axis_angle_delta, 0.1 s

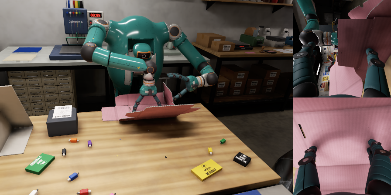R 421 -25 17, 1 1 -100, 5 100 1, 126, tips 0 -75 146, 12 73 147, -12 74 147. L 419 102 136, -2 -98 -19, 1 19 -98, 126, tips 0 72 147, 12 -74 147, -12 -74 147. Base. Camera 1390 -321 564, -87 26 -43, 26 96 5

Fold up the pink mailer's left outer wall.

right position: -0.1 -0.1 -1.2; rotation: -0.50 0.46 0.73 0.4; gripper: 11.7; thumb: 0.0 1.2 0.5; index: 0.0 -0.6 0.2; middle: 0.0 -0.3 0.1
left position: 0.1 -1.6 -0.5; rotation: -0.97 0.23 -0.06 0.4; thumb: 0.0 0.2 -0.1; index: 0.0 0.0 0.0; middle: 0.0 0.0 0.0
base: 0.0 0.0 0.0
